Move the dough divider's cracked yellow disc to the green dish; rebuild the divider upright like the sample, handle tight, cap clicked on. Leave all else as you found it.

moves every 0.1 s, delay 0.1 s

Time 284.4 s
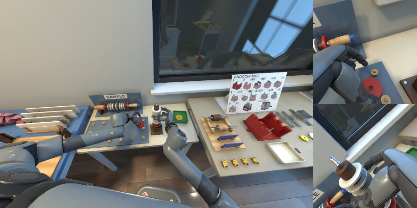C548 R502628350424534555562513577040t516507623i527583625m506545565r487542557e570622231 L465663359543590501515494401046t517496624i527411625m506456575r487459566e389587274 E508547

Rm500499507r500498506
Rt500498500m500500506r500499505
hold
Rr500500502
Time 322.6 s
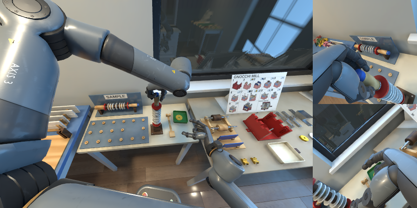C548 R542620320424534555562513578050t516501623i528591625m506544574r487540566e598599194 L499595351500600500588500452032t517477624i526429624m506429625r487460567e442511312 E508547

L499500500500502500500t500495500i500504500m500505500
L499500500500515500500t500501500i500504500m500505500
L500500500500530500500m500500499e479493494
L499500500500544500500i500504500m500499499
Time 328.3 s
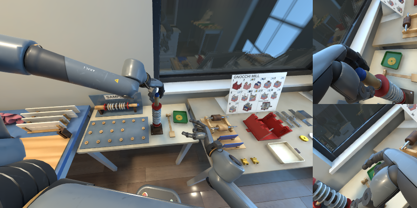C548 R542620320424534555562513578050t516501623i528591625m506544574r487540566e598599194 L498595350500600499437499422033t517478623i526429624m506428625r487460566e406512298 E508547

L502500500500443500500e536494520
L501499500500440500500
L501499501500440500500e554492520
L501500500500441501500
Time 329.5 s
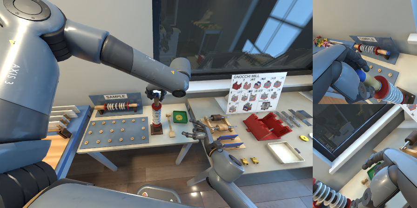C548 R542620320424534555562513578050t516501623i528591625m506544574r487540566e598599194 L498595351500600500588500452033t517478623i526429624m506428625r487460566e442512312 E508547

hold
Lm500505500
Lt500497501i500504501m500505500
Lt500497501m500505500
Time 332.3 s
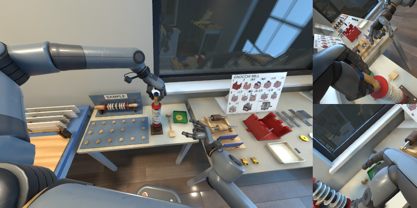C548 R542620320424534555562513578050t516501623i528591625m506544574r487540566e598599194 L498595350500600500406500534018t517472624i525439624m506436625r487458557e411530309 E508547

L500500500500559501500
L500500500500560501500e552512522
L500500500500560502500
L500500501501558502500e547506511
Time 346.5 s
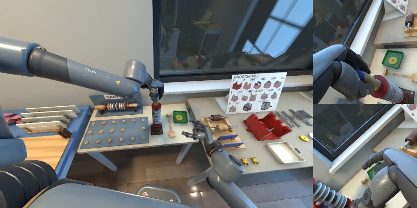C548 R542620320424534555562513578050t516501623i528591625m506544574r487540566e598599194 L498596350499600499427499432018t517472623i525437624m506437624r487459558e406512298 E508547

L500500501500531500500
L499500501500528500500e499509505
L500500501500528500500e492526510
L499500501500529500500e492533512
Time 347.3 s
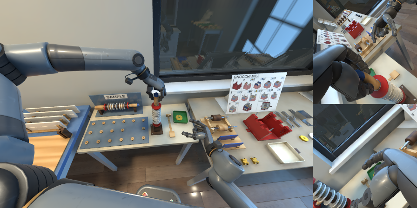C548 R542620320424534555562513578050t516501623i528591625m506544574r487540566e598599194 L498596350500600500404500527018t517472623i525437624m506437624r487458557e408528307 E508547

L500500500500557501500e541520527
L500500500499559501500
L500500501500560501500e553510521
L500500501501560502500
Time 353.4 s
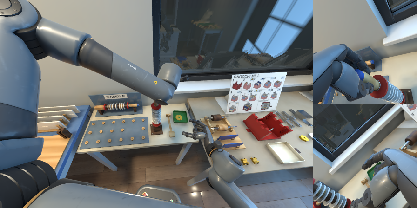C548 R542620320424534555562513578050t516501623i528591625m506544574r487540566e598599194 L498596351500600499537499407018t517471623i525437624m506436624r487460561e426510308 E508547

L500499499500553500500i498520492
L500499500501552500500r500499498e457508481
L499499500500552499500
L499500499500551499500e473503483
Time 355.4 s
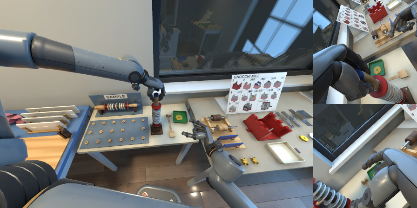C548 R542620320424534555562513578050t516501623i528591625m506544574r487540566e598599194 L498596350500600499403500476018t517471623i525437624m506436624r486457556e406514300 E508547

L500499500500516500500
L500499500500516500500t502469487i499514495m500518491
L500499499500516500500t502471489i499513496m500517492
L500499499500516500500
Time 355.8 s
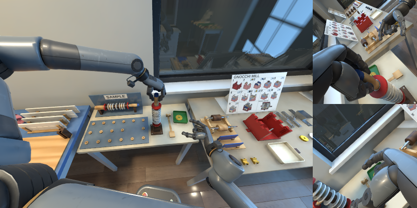C548 R542620320424534555562513578050t516501623i528591625m506544574r487540566e598599194 L498596350501600499400501500018t517471623i525437624m506436624r486457556e406521303 E508547

L500499500500516500500e506507507
L500499500500516500500
L500499500500516501500
L500499500500516501500
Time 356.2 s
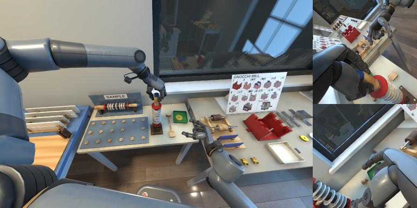C548 R542620320424534555562513578050t516501623i528591625m506544574r487540566e598599194 L498596350500600499403500524018t517471623i525437624m506436624r486457556e409524306 E508547

L500499500500516500500
L499499500500515500500
L499499500500515500500
L500499500501516500500t502467486i499515494m500519490e511503507
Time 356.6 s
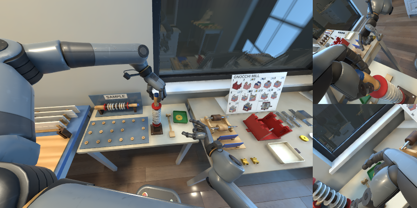C548 R542620320424534555562513578050t516501623i528591625m506544574r487540566e598599194 L498596350501600499411501546018t518471623i525437624m506436624r486457556e412528310 E508547

L500499500501516501500t502464483i499518493m500521489
L500499500500516501500t503460480i498520492m500523488
L500499500500515500500t502460480
L500499500500511500500
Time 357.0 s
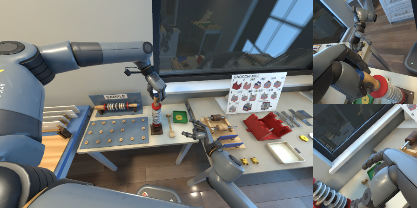C548 R542620320424534555562513578050t516501623i528591625m506544574r487540566e598599194 L498596350501600500424501565017t519471623i525437624m506437624r486457556e417530313 E508547

L500500500500499500500t501461481
hold
hold
hold
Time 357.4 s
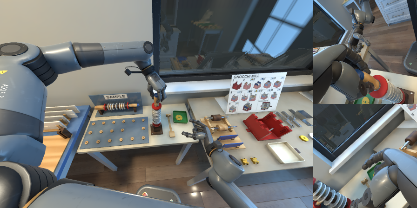C548 R542620320424534555562513578050t516501623i528591625m506544574r487540566e598599194 L498596350501600500423501564017t518471623i525437624m506436624r486457556e417530313 E508547

hold
L500500500500503501500
L500500500501505501500
L500500500501506500500
L500500500500506500500
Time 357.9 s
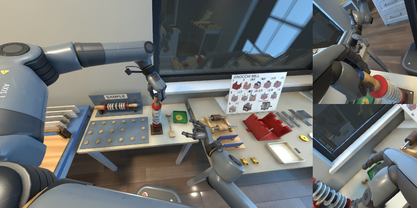C548 R542620320424534555562513578050t516501623i528591625m506544574r487540566e598599194 L498596350500600500426500568017t519471623i525437624m506437624r486457556e418531313 E508547

L500500500500506501500
L500500500500506501500
L500500500500505500500
L499500500500503500500
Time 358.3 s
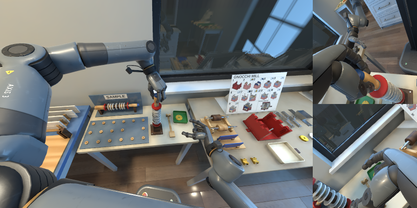C548 R542620320424534555562513578050t516501623i528591625m506544574r487540566e598599194 L498596350500600500432500573017t519471623i525437624m506437624r486457556e420532314 E508547

L499500500500502500500t499461481
L500500500500503501500
hold
L500500500500503500500
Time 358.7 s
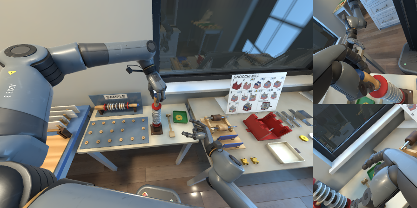C548 R542620320424534555562513578050t516501623i528591625m506544574r487540566e598599194 L498596350500600500434500575017t519471623i525437624m506437624r486457556e420532314 E508547

hold
L499500500500503500500
hold
L500500500500503501500
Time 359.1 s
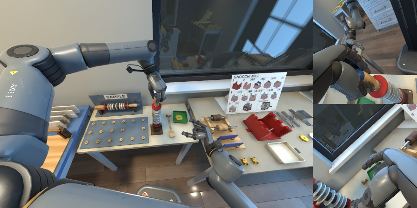C548 R542620320424534555562513578050t516501623i528591625m506544574r487540566e598599194 L498596350500600500435500576017t519471623i525437624m506437624r486457556e421532315 E508547

hold
L500500500500503500500
hold
L500500500501503500500
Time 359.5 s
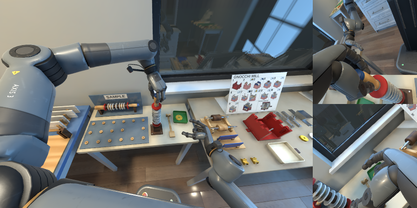C548 R542620320424534555562513578050t516501623i528591625m506544574r487540566e598599194 L498596350500600500437500578017t519471623i525437624m506437624r486457556e421532315 E508547

hold
L500500500500503500500t498461481i499519492
L500500500500503501500
L500500500500503501500e505496501
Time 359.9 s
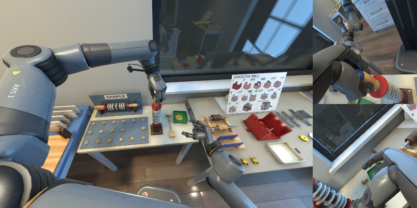C548 R542620320424534555562513578050t516501623i528591625m506544574r487540566e598599194 L498596350500600500440500580017t519471623i525437624m506437624r486457556e422533315 E508547

L500500500500504500500
L500500500500505500500
L499500500500505500500
L499500500500504501500
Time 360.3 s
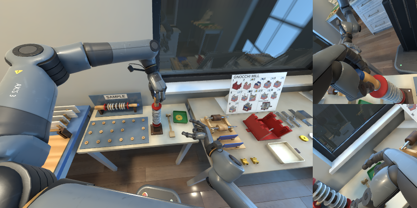C548 R542620320424534555562513578050t516501623i528591625m506544574r487540566e598599194 L498596350500600500443500582017t519471623i525437624m506437624r486457556e423532316 E508547

L500500500500503501500
L500500500500503500500
L499500500500503500500
L499500500500503501500
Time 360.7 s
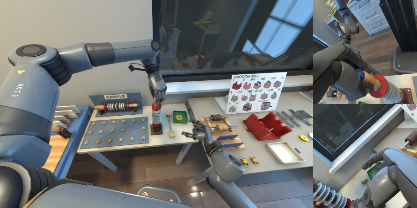C548 R542620320424534555562513578050t516501623i528591625m506544574r487540566e598599194 L498596350501600500446501584017t518471623i525436624m506437624r486457556e424532316 E508547

L500500500501503501500
L499500499501503500500
L499500499500503500500
L499500500500503500500t497462481
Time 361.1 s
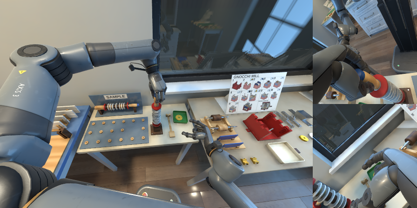C548 R542620320424534555562513578050t516501623i528591625m506544574r487540566e598599194 L498596350500600500448500585017t518471623i525436624m506437624r486457556e424532316 E508547

L499500500500504501500
L500500500500500500500
hold
hold
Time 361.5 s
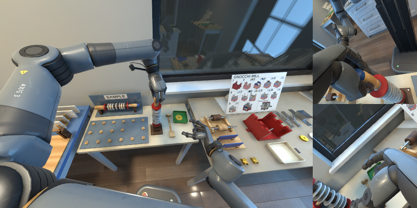C548 R542620320424534555562513578050t516501623i528591625m506544574r487540566e598599194 L498596350501600500448501585017t518471623i525436624m506437624r486457556e424533316 E508547

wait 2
Lt500466486i499518493m500521489
Lt498483495i500509498m500510496
Lt499500500i500499500m500500501
Lt500501500m500499500
Lt500501500i500499500m500498500
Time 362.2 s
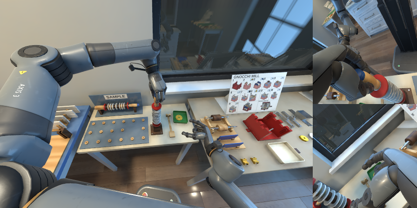C548 R542620320424534555562513578050t516501623i528591625m506544574r487540566e598599194 L498596350501600500448500585019t518472623i525435625m506437624r486457556e424533316 E508547

Lt500501499i500498499m500498499
Lt500503500i500496500m500496500
Lt499509500i501490500m500490500r500502504
Lt499513500i501486500m500485500r500503506
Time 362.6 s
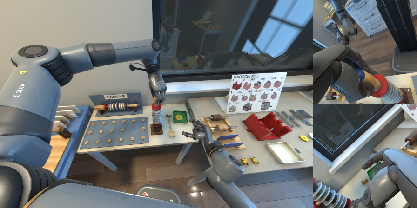C548 R542620320424534555562513578050t516501623i528591625m506544574r487540566e598599194 L498596350501600500449500586027t518475623i525431624m506432624r486457556e425533316 E508547

Li501490500m500489500r500502508
Lt500505500m500495500
Lr500500504
hold
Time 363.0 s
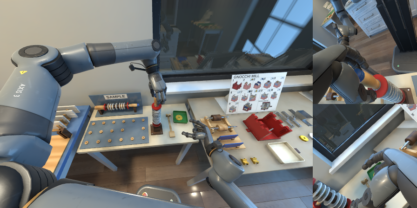C548 R542620320424534555562513578050t516501623i528591625m506544574r487540566e598599194 L498596350501600500449500586050t517486623i527420624m506420625r487460564e425533316 E508547

Lr500500502
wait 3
L500493499
L500485499
L499476499
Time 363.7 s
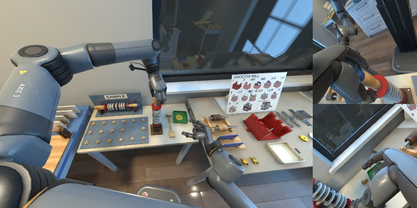C548 R542620320424534555562513578050t516501623i528591625m506544574r487540566e598599194 L498595350501600500449500586050t517486623i527420625m506420625r487460567e425532316 E508547

L498470499e499485496
L489469494e489484492
L476473485e475486486
L464479478
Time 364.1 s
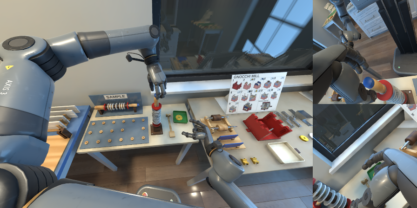C548 R542621320424534555562513578050t516501623i528591625m506544574r487540566e598600194 L495582348501600500449500586050t517486623i527420625m506420625r487460567e418526312 E508547

L457484475
L462489478
L474493484
L487496492
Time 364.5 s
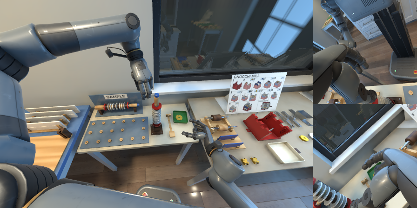C548 R542620320424534555562513578050t516501623i528591625m506544574r487540566e599599194 L479575339501600501449500586050t517486623i527420625m506420625r487460567e405523303 E508547

hold
hold
hold
hold
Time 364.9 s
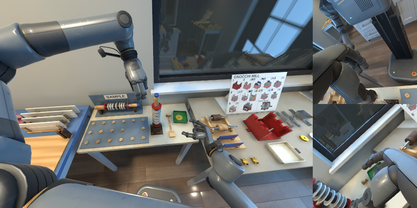C548 R542620320424534555562513578050t516501623i528591625m506544574r487540566e598599194 L477575337501600500449500586050t517486623i527420625m506420625r487460567e403523302 E508547

hold
hold
hold
hold
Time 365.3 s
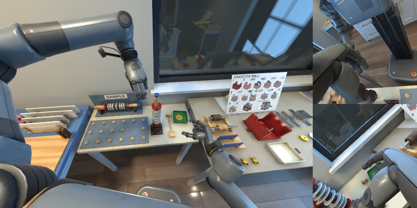C548 R542620320424534555562513578050t516501623i528591625m506544574r487540566e598599194 L477575337501600500449500586050t517486623i527420625m506420625r487460567e403523302 E508547

hold
hold
hold
hold
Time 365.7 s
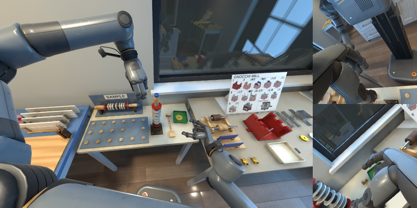C548 R542620320424534555562513578050t516501623i528591625m506544574r487540566e598599194 L477575337501600500449500586050t517486623i527420625m506420625r487460567e403523302 E508547

hold
hold
hold
hold
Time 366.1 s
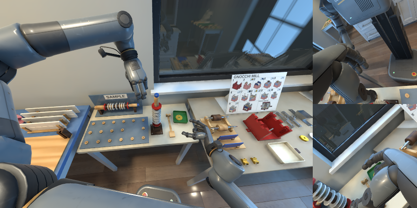C548 R542620320424534555562513578050t516501623i528591625m506544574r487540566e598599194 L477575337501600500449500586050t517486623i527420625m506420625r487460567e403523302 E508547

done
